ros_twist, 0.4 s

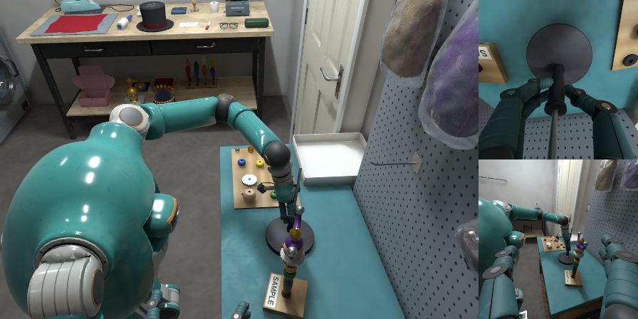R 266 -306 411, 32 95 -7, 94 -31 13, 126, tips 0 -75 146, 12 74 147, -12 74 147. L 517 112 115, 25 -10 -96, 31 95 -2, 15, tips 0 16 145, 12 -15 146, -12 -17 147. Base. Camera 323 -564 934, 4 76 -65, 100 -6 -1

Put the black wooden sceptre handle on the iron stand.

right_twist: {linear: {x: 0.000, y: 0.000, z: 0.000}, angular: {x: 0.00, y: 0.00, z: 0.00}}
right_gripper: {position: 0.126}
right_thumb: {thumb_x: 0.000, thumb_y: 0.000, thumb_z: 0.000}
right_index: {index_x: 0.000, index_y: 0.000, index_z: 0.000}
right_middle: {middle_x: 0.000, middle_y: 0.000, middle_z: 0.000}
left_twist: {linear: {x: 0.000, y: 0.001, z: -0.015}, angular: {x: 0.00, y: 0.00, z: 0.00}}
left_gripper: {position: 0.001}
left_thumb: {thumb_x: 0.000, thumb_y: 0.000, thumb_z: 0.000}
left_index: {index_x: 0.000, index_y: 0.000, index_z: 0.000}
left_middle: {middle_x: 0.000, middle_y: 0.000, middle_z: 0.000}
cmd_vel: {linear: {x: 0.000, y: 0.000}, angular: {z: 0.000}}
